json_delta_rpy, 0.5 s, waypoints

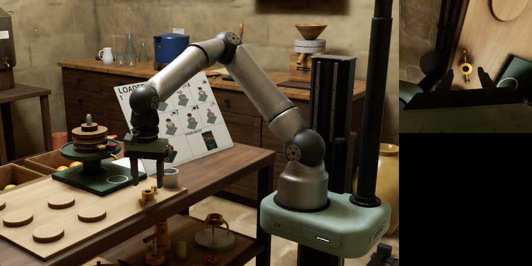R 390 -285 62, 0 0 -100, 39 -92 0, 58. Base. Camera 1259 577 548, -76 -59 -28, -62 79 -1

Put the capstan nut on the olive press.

{"arm": {"position": {"x": -0.7, "y": -1.2, "z": -34.5}, "rotation": {"roll": 0.1, "pitch": -0.3, "yaw": 0.1}}, "base": {"forward": -0.1, "left": 0.0, "turn_left": 0.0}}
